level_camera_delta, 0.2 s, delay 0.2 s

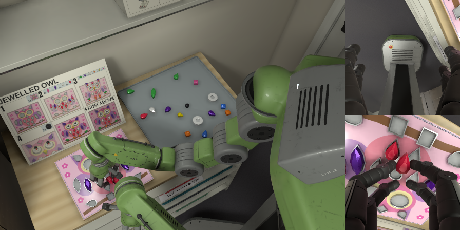R -191 1172 470, 1 100 1, -56 1 -83, 18, tips 18 -16 147, 18 18 147, -18 13 145, -18 -13 146. L -67 1089 286, 0 100 0, 11 0 99, 126, tips 18 74 147, 18 -74 147, -18 -74 147, -18 74 147. Base. Camera 1224, 4 84 54, 100 -5 0

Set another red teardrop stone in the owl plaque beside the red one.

R487507486499510501485t500504499i500495499m500500500r500500500 L500500500 B500500500
